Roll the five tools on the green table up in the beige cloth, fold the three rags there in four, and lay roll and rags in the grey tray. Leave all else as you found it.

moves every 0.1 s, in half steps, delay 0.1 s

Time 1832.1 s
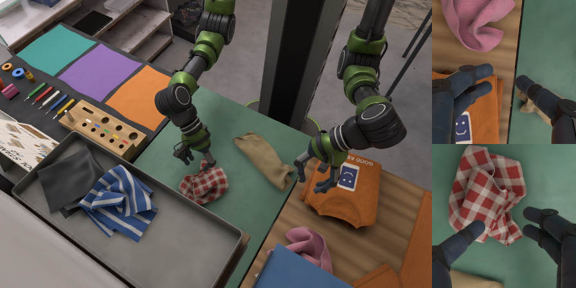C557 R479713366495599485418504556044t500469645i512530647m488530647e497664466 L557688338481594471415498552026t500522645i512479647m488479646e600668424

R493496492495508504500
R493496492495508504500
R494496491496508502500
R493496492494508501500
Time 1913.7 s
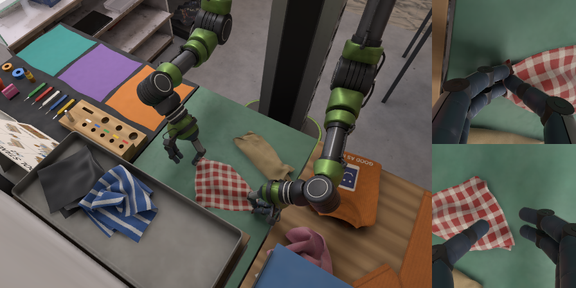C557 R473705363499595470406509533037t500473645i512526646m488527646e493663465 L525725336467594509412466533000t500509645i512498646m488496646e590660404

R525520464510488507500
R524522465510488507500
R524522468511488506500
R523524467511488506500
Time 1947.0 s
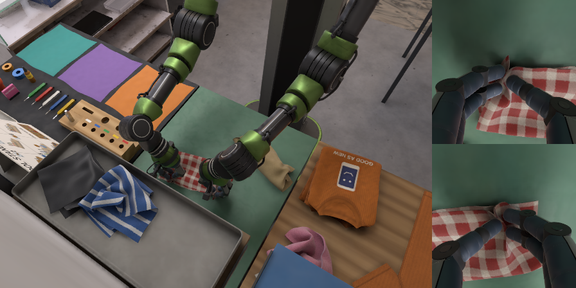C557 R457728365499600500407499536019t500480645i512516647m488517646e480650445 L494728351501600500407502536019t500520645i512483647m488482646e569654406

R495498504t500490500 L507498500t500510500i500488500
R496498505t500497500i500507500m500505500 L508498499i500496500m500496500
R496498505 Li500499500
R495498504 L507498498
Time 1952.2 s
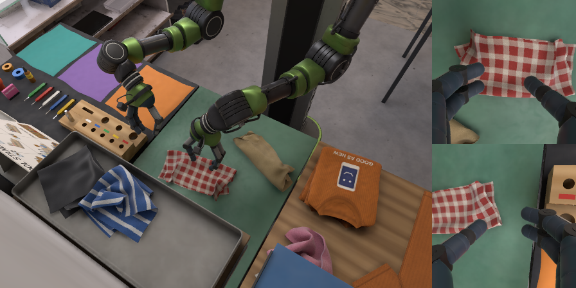C557 R440699390504591460410521537040t500471646i512528647m488528647e486665476 L483709366490597479407498536046t500532645i512469647m488469647e575662422

R490494513 L482530507507500498500
R492494511 L485528506505500496500
R494494511 L486530505504500495500
R494494511 L488532506504500495500
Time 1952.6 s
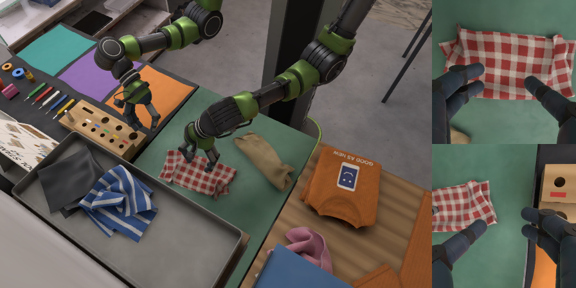C557 R438698392504591460410521537040t500471646i512528647m488528647e485665477 L480714367492598483407499536046t500532645i512469647m488469647e571661420

R494492511 L488532503504500495500
R496494509 L489534504504500495500
R496494509 L490534503504498495500
R497496508 L495536504504498495500
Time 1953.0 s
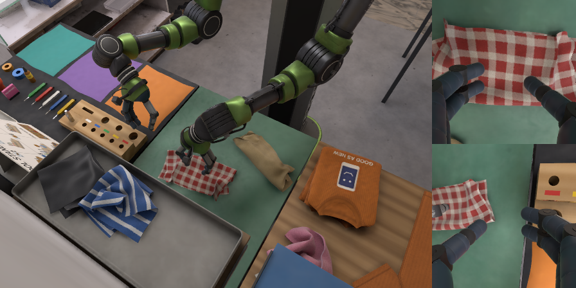C557 R437698394504591460410521537040t500471646i512528647m488528647e484665477 L478719368495599485407501536046t500532645i512469647m488469647e568659418

R494496508 L499538502504500495500
R492496507 L500540500
R491496508 L502540501501500498500
L503528500
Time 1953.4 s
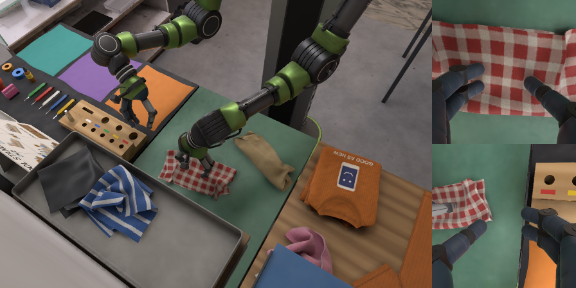C557 R436697395504591460410521537040t500471646i512528647m488528647e484665477 L477726368499599487407503536046t500532645i512469647m488469647e565657417

L502512501
Lt500500501
hold
hold
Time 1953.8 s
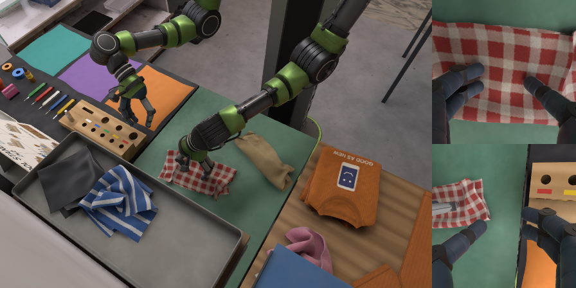C557 R435697396504591460410521537040t500471646i512528647m488528647e483664477 L476729368498599487407503536045t500531645i512469647m488469646e564656416

hold
hold
R501500498 Lt500502501
hold
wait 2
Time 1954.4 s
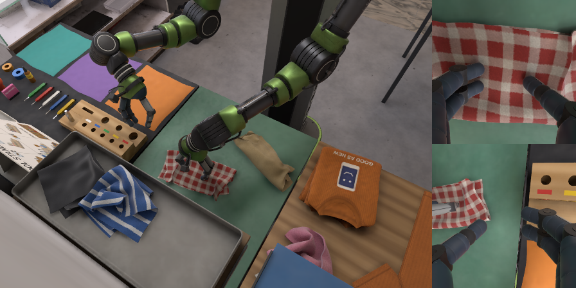C557 R435697395504592460410520537040t500471646i512528647m488528647e483664477 L476729368498599487407503536045t500531646i512469647m488469646e564657416

Lt500496500i500505500m500504500
Lt500495500m500505500
Li500505500
Lt500495500i500505500m500505500
Lt500495500i500505500
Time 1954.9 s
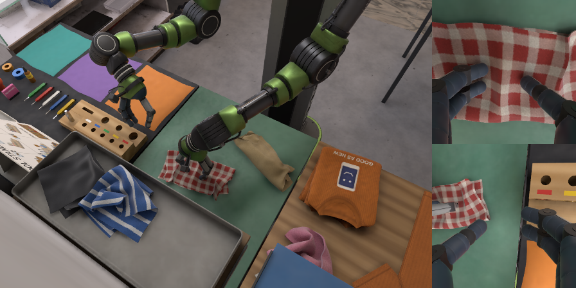C557 R435697395504592460410521537040t500471646i512528647m488528647e483664477 L476729368498599487407503536036t500527646i512475647m488473646e564656416

Lt500495500i500505500m500504500
Lt500495500i500505500m500504500
Lt500495500i500505500m500504500
Lt500495500i500505500m500504500
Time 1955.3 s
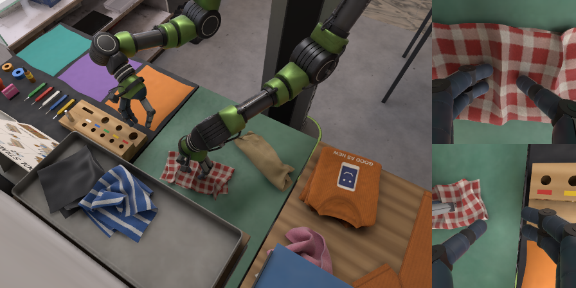C557 R435697395504592460410520537040t500471646i512528647m488528647e483664477 L476729368498599487407503536026t500522645i512480647m488476646e564656416

Lt500495500i500505500m500504500
Lt500495500i500505500m500504501
Lt500495500i500505500m500504501
Lt500496500i500506500m500504501
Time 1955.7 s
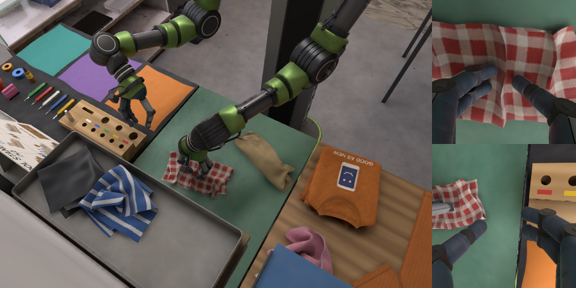C557 R435697395504592460410521537040t500471646i512528647m488528647e483664477 L477729368499599487407503536016t500516645i512486647m488480646e564656416

Lt500495500i500506499m500504500
Lt500495500i500506499m500504500
L503506502500500500500t500495500i500506499m500504500
Lt500495500i500505500
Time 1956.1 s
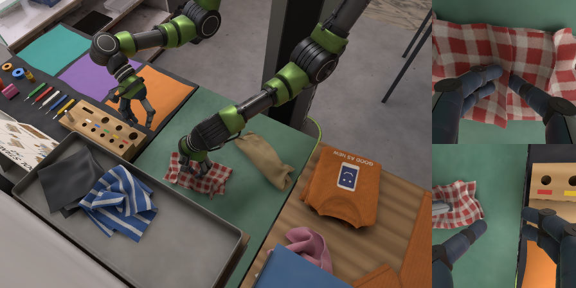C557 R435697395504592460410520537040t500471646i512528647m488528647e483664477 L476729368499599487407504536007t500512646i512491647m488484646e564656416

Lt500495500i500505500m500504501
L506506502t500499500i500506500
Li500502499m500505500
Li500501499m500506500
hold
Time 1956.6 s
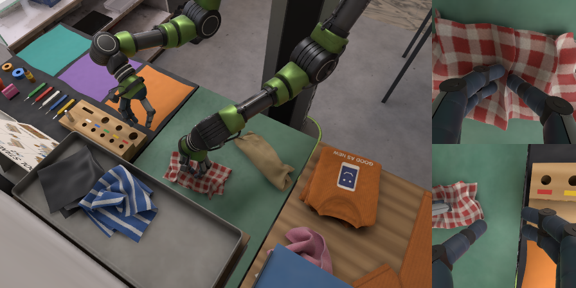C557 R435697395504592460410520537040t500471646i512528647m488528647e483664477 L477729368499599487407504536004t500511646i512492647m488487647e564656416

Lt500497499i500502499m500501500
Lt500492497i500506498m500504499
Lt500486494i500511496m500508497
Lt500483491i500513494m500511495
Lt500485492
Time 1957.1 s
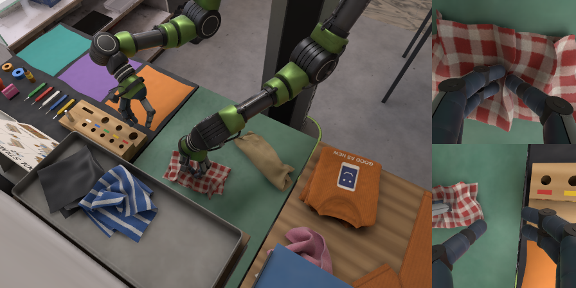C557 R435697395504592460410520537040t500471646i512528647m488528647e483664477 L477729368499599487407504536001t500509645i512493647m488488646e564656416

hold
hold
hold
hold
hold
hold
Lm500509497
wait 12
L503490502
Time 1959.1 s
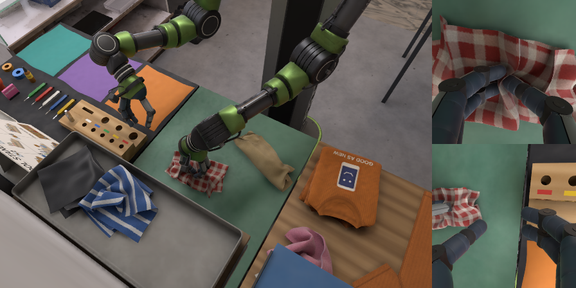C557 R435697395504592460410520537040t500471646i512528647m488528647e483664477 L477729368499599487407504536000t500507644i512494646m488490645e564656416

L503476502
L503462502
L503454500
L504454501500502500500
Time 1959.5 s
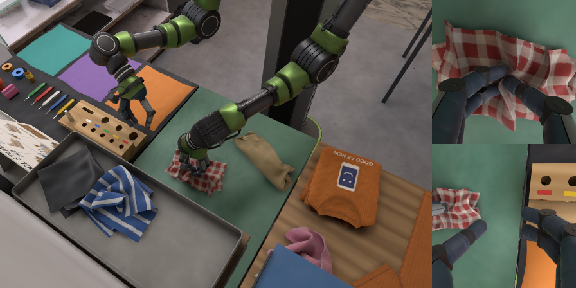C557 R434697395504592460410521537040t500471646i512528647m488528647e483664477 L477724368499599487407504536000t500507644i512494646m488491645e565657417

L503456500500502503500
L503458500500504503500
L501458498500504503500
L502458497500506503500
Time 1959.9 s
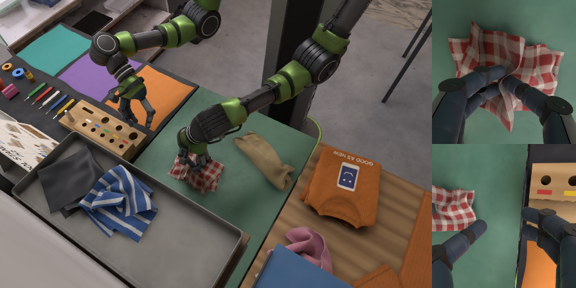C557 R435697395504592460410521537040t500471646i512528647m488528647e483664477 L477717368497599487407502538000t500507644i512494646m488491645e566658417

L502458497499506504500
L502458497
L501458498499504504500
L500458497499504502500
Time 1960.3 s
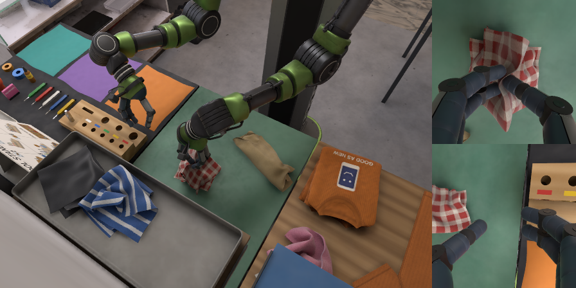C557 R435697395504592460410521537040t500471646i512528647m488528647e483664477 L477710367495599487408501540000t500507644i512494646m488491645e567658417

L501458496499506502500
L499458494
L502460494499504502500
L500460493498504499500
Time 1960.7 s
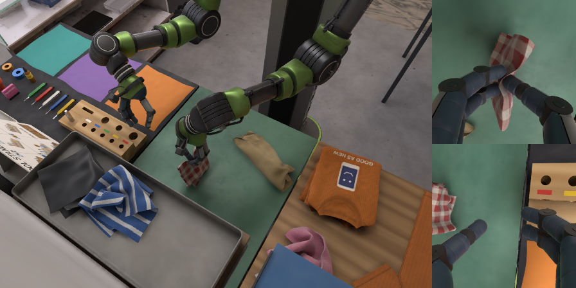C557 R435697395504592460410521537040t500471646i512528647m488528647e483664477 L476703366494599486410500543000t500507644i512494646m488491645e566657416

L500460493498504499500
L499458492497506500500
L499460492
L500460490499506502500
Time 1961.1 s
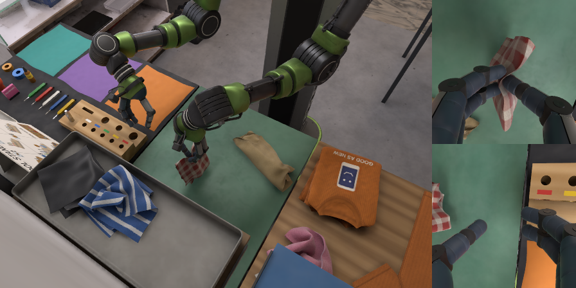C557 R435697395504592460410521537040t500471646i512528647m488528647e483664477 L476696365493599485411501546000t500507644i512494646m488491645e565656415

L500460490
L501462488497504500500
L500464490497504500500
L500474493
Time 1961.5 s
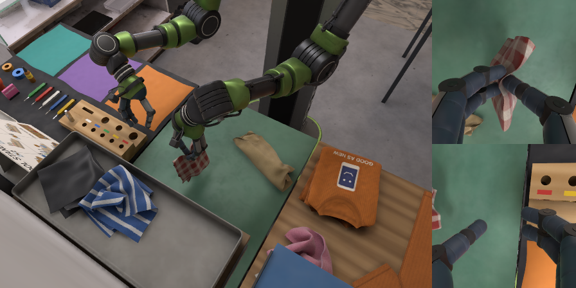C557 R435697395504592460410521537040t500471646i512528647m488528647e483664477 L475690363493598484412501548000t500507644i512494646m488491645e563655413

hold
hold
hold
hold
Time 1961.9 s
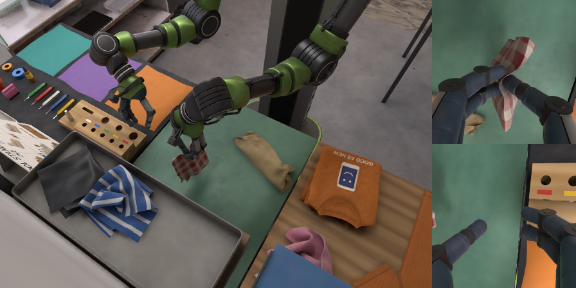C557 R435697395504592460410521537040t500471646i512528647m488528647e483664477 L475688362492598484413501549000t500507644i512494646m488491645e563654412

hold
hold
hold
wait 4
L500476497
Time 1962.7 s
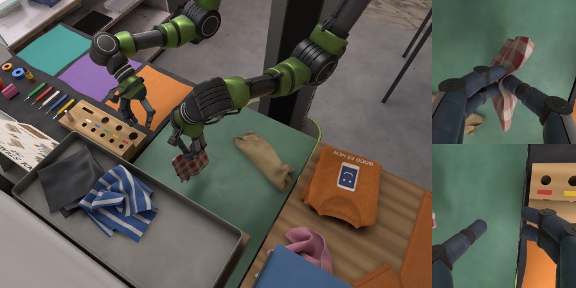C557 R435697395504592460410521537040t500471646i512528647m488528647e483664477 L475688362492598484413501549000t500507644i512494646m488491645e563654412

L496454492
L491434488
L491432488498502499500
L491430488
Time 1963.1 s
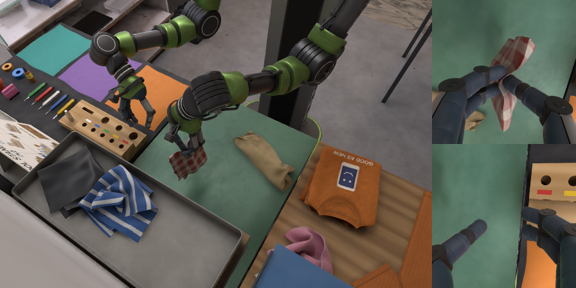C557 R435697395504592460410521537040t500471646i512528647m488528647e483664477 L474680361492598484413501549000t500507644i512494646m488491645e560652410

L491430488
L493430490
L494430491499502502500
L494432491
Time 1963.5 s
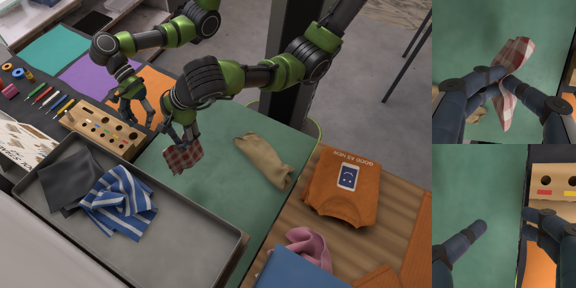C557 R435697395504592460410521537040t500471646i512528647m488528647e483664477 L472668359492598483413502549000t500507644i512494646m488491645e555647407

L496432489
L496430489
L497430490
L498428493
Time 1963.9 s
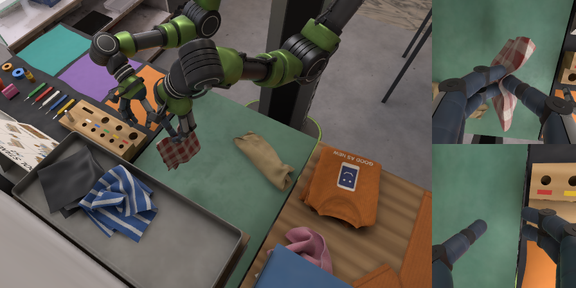C557 R435697395504592460410521537040t500471646i512528647m488528647e483664477 L471656357492598483413501550000t500507644i512494646m488491645e551643403

L498430493497502500500
L499428494
L499428494
L499428494499500502500
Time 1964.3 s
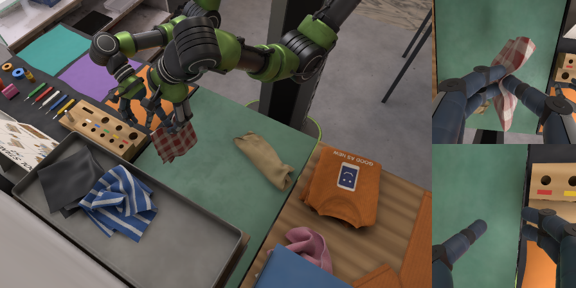C557 R435697395504592460410521537040t500471646i512528647m488528647e483664477 L470646356492598482414502551000t500507644i512494646m488491645e548639401

L499428494
L499428494499500502500
L501430496497502500500
L499430494
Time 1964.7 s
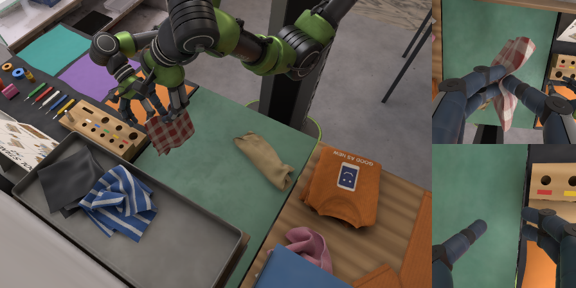C557 R435697395504592460410521537040t500471646i512528647m488528647e483664477 L469633354491598481414502551000t500507644i512494646m488491645e544633398

L499432492497502500500
L495428486
L494426481498500503500
L492424474
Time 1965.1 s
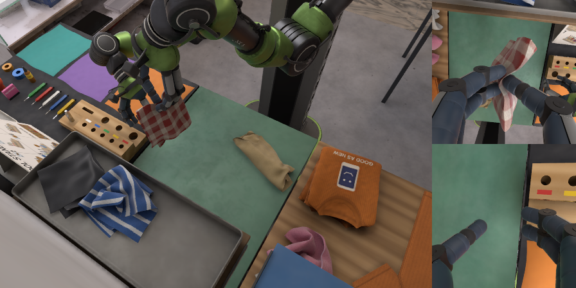C557 R435697395504592460410521537040t500471646i512528647m488528647e483664477 L468620352490597480414502552000t500507644i512494646m488491645e540623393

L490428467
L489440462497500500500
L487454458
L486474449498500503500
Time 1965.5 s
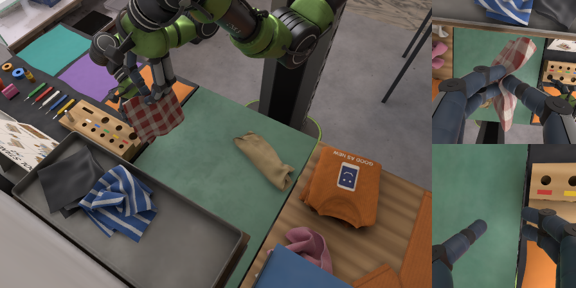C557 R435697395504592460410520537040t500471646i512528647m488528647e483664477 L466609346490597479414502552000t500507644i512494646m488491645e537613389

L485486441
L483496430499500504500
L482498424499502504500
L484498422500502507500
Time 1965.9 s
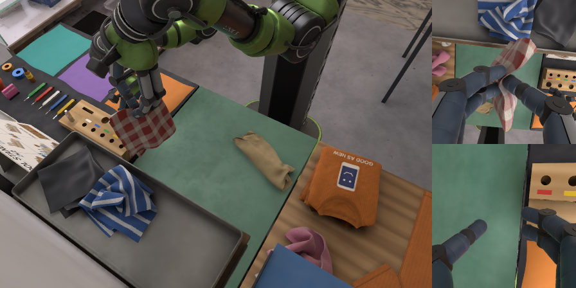C557 R435697395504592460410520537040t500471646i512528647m488528647e484664477 L462608334488597479414501552000t500507644i512494646m488491645e537604383

L485498424
L487500428500502507500
L489502432498502506500
L491506436498502509500
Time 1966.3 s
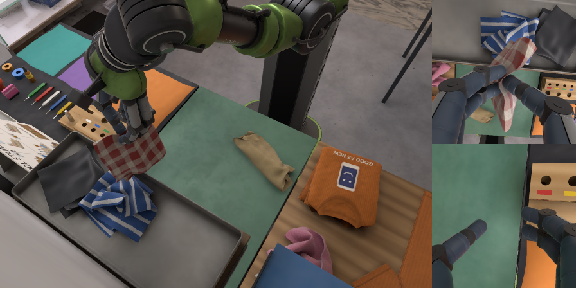C557 R435697395504592460410520537040t500471646i512528647m488528647e484664477 L459608321485597479415498553000t500507644i512494646m488491645e538593378

L492508438498502509500
L492510441498502509500
L494512448497502508500
L501508466498500506500
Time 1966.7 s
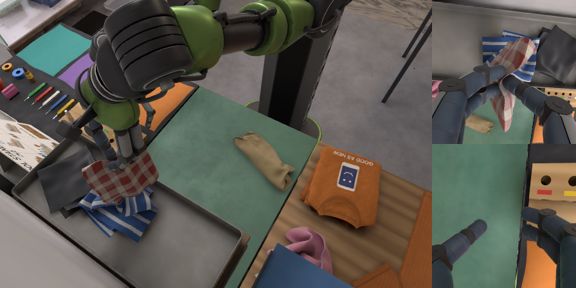C557 R435697395504592460410520537040t500471646i512528647m488528647e484664477 L456610310481596479416495554000t500507644i512494646m488491645e540579374

hold
hold
hold
hold
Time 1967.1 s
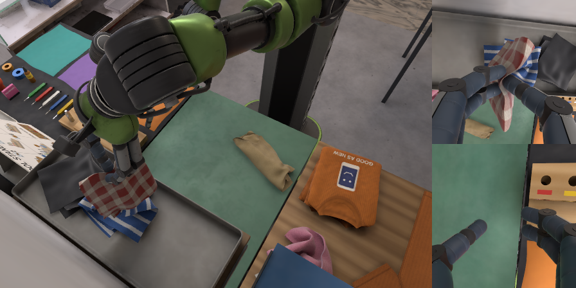C557 R435697395504592460410521537040t500471646i512528647m488528647e484664477 L456611308479595478416494553000t500507644i512494646m488491645e540576373

hold
L505498504
hold
hold
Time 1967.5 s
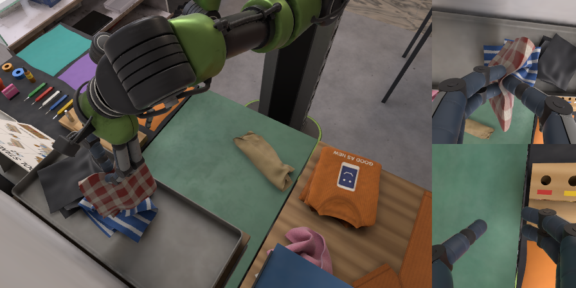C557 R435697395504592460410521537040t500471646i512528647m488528647e484664477 L456611307479595478416494553000t500507644i512494646m488491645e540575373

hold
hold
hold
hold
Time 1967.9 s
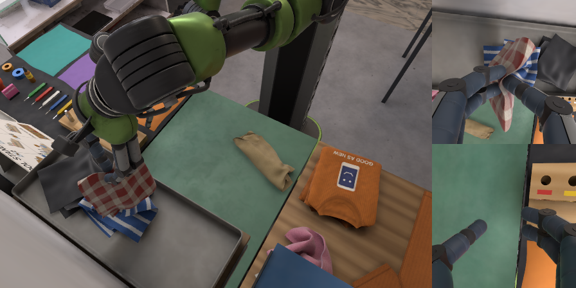C557 R435697395504592460410521537040t500471646i512528647m488528647e484664477 L456611307479595478416494553000t500507644i512494646m488491645e540575373

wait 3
L506502505
L510512500502500504500
L515526494504498505500
L518536489506498509500
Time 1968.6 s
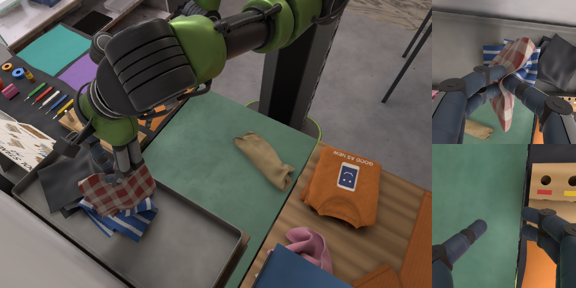C557 R435697395504592460410521537040t500471646i512528647m488528647e484664477 L456613307478595479416492553000t500507644i512494646m488491645e541577373

L521538486506498509500
L521536486507498510500
L522534487506498509500
L523532490504498511500
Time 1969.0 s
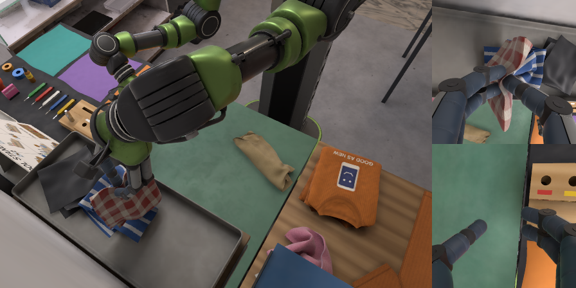C557 R435697395504592460410520537040t500471646i512528647m488528647e484664477 L459619304473595482416486552000t500507644i512494646m488491645e544583371

L524532488504498511500
L525530487504498511500
L526528485504498511500
L528528486503498510500
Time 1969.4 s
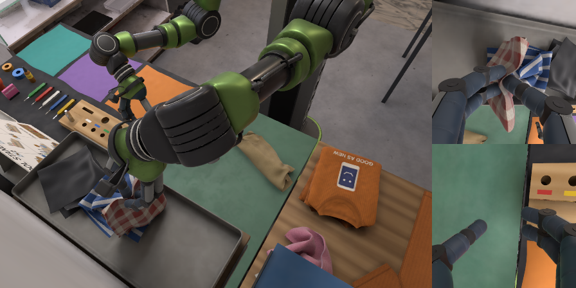C557 R435697395504592460410521537040t500471646i512528647m488528647e484664477 L462625301467593484416479550000t500507644i512494646m488492645e548591369

L528526486503500512500
L530526487504500511500
L530526487504500511500
L528524489503498510500
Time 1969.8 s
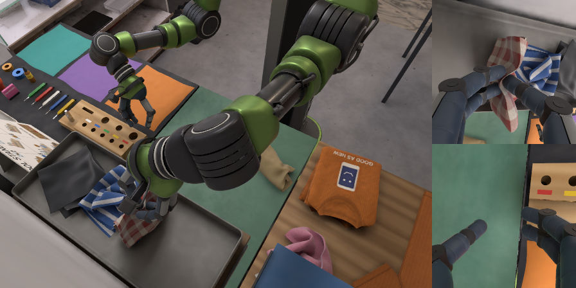C557 R435697395504592460410520537040t500471646i512528647m488528647e484664477 L466630298461591486417473549000t500507644i512494646m488492645e552597368

L531524489503498510500
L531522489503498510500
L531520489503500510500
L531520489503500510500
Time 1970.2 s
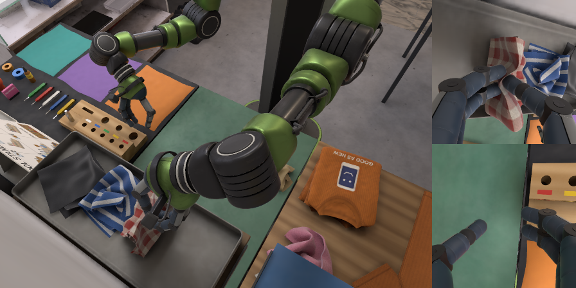C557 R435697395504592460410520537040t500471646i512528647m488528647e484664477 L471634296457589487419467548000t500507644i512494646m488492645e556603367

L534520488503500510500
L534522488504500508500
L535520487503498510500
L535522487504498511500
